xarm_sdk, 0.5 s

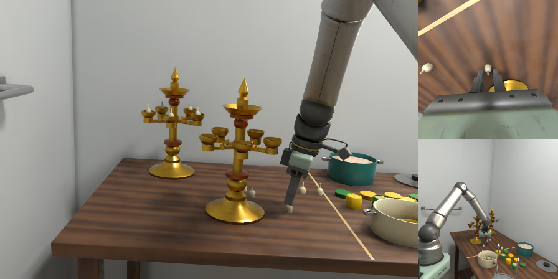R 502 -196 37, 15 8 -99, -48 88 0, 21. Base. Camera -4 566 376, 71 -67 -23, -68 -73 5
arm.set_servo_cartesian([502.2, -195.7, 37.3, 179.9, 9.9, -151.6])
arm.set_gripper_position(162)
base.move(0.0, 0.0, 0.0)

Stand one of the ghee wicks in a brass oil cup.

arm.set_servo_cartesian([502.2, -195.7, 35.3, 179.9, 9.9, -151.6])
arm.set_gripper_position(139)
base.move(-0.1, -0.1, 0.0)
